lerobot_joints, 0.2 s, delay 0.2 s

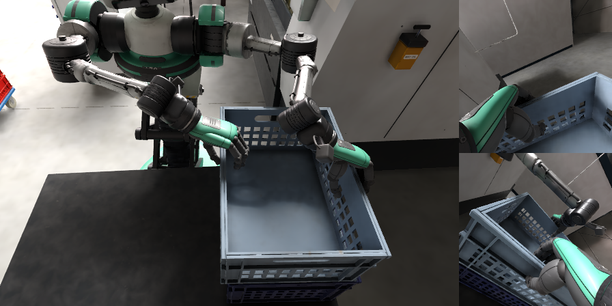R joints 113 -11 -89 48 123 -53 -42, 535 267 1056, 14 20 -97, -4 98 20, 29, tips 16 23 125, 21 68 125, 4 67 126, -13 70 121, -28 68 109. L joints 117 60 -99 75 46 -95 108, 613 541 1051, 30 19 -93, 7 -98 -18, 30, tips 15 -23 124, 21 -69 125, 4 -66 126, -13 -69 122, -28 -68 109. Torso joints 203. Camera 934 262 1553, -64 1 -77, -2 100 3
{"right_j1.pos": 112.9, "right_j2.pos": -10.7, "right_j3.pos": -89.3, "right_j4.pos": 47.7, "right_j5.pos": 123.3, "right_j6.pos": -53.1, "right_j7.pos": -42.0, "right_grip.pos": 30, "right_thumb_x.pos": 15.5, "right_thumb_y.pos": 23.4, "right_thumb_z.pos": 124.6, "right_index_x.pos": 21.2, "right_index_y.pos": 67.7, "right_index_z.pos": 125.3, "right_middle_x.pos": 3.9, "right_middle_y.pos": 67.3, "right_middle_z.pos": 125.6, "right_ring_x.pos": -12.5, "right_ring_y.pos": 69.6, "right_ring_z.pos": 121.3, "right_little_x.pos": -27.6, "right_little_y.pos": 68.4, "right_little_z.pos": 109.0, "left_j1.pos": 117.1, "left_j2.pos": 59.8, "left_j3.pos": -99.2, "left_j4.pos": 75.3, "left_j5.pos": 46.3, "left_j6.pos": -95.2, "left_j7.pos": 108.3, "left_grip.pos": 31, "left_thumb_x.pos": 15.3, "left_thumb_y.pos": -22.6, "left_thumb_z.pos": 124.2, "left_index_x.pos": 20.6, "left_index_y.pos": -68.7, "left_index_z.pos": 125.4, "left_middle_x.pos": 3.9, "left_middle_y.pos": -66.2, "left_middle_z.pos": 125.7, "left_ring_x.pos": -12.9, "left_ring_y.pos": -69.0, "left_ring_z.pos": 121.5, "left_little_x.pos": -27.5, "left_little_y.pos": -68.2, "left_little_z.pos": 108.9, "t1.pos": 203.1}

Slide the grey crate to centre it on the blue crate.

{"right_j1.pos": 112.9, "right_j2.pos": -10.7, "right_j3.pos": -89.2, "right_j4.pos": 47.6, "right_j5.pos": 123.3, "right_j6.pos": -53.2, "right_j7.pos": -42.0, "right_grip.pos": 14, "right_thumb_x.pos": 15.1, "right_thumb_y.pos": 31.4, "right_thumb_z.pos": 124.6, "right_index_x.pos": 21.2, "right_index_y.pos": 59.7, "right_index_z.pos": 125.4, "right_middle_x.pos": 3.9, "right_middle_y.pos": 57.7, "right_middle_z.pos": 125.6, "right_ring_x.pos": -12.5, "right_ring_y.pos": 63.2, "right_ring_z.pos": 121.3, "right_little_x.pos": -27.6, "right_little_y.pos": 60.3, "right_little_z.pos": 109.0, "left_j1.pos": 117.1, "left_j2.pos": 59.7, "left_j3.pos": -99.2, "left_j4.pos": 75.3, "left_j5.pos": 46.3, "left_j6.pos": -95.2, "left_j7.pos": 108.3, "left_grip.pos": 17, "left_thumb_x.pos": 15.4, "left_thumb_y.pos": -28.7, "left_thumb_z.pos": 124.3, "left_index_x.pos": 20.6, "left_index_y.pos": -60.7, "left_index_z.pos": 125.4, "left_middle_x.pos": 3.9, "left_middle_y.pos": -56.6, "left_middle_z.pos": 125.7, "left_ring_x.pos": -12.9, "left_ring_y.pos": -60.9, "left_ring_z.pos": 121.6, "left_little_x.pos": -27.6, "left_little_y.pos": -70.4, "left_little_z.pos": 109.4, "t1.pos": 203.1}
